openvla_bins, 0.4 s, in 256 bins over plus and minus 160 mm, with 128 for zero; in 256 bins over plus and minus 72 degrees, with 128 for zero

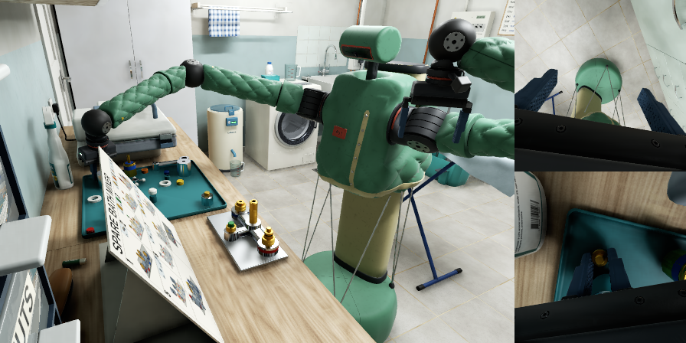R -564 12 1153, -23 81 54, 62 -31 72, 21. L 410 -88 775, -2 91 41, -96 -14 26, 110. Base. Camera 1384, 2 -91 -41

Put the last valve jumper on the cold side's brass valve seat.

135 95 110 128 126 127 0 128 128 128 128 128 128 255 128 128 128
